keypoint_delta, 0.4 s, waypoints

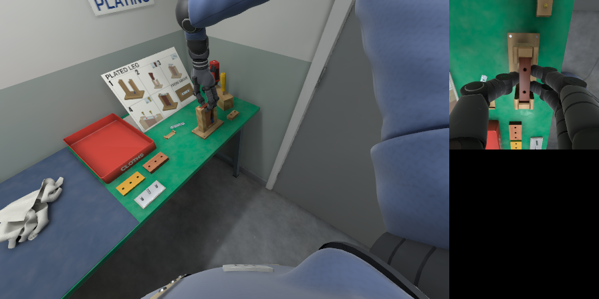R -88 476 682, 3 100 0, 77 -2 -64, 14, tips 0 -18 177, 15 18 179, -15 19 178. Base. Camera 619, 0 76 65, 100 0 0

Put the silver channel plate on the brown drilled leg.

R500501500399504583600497416t500431502i500565502m500566502 B500500500
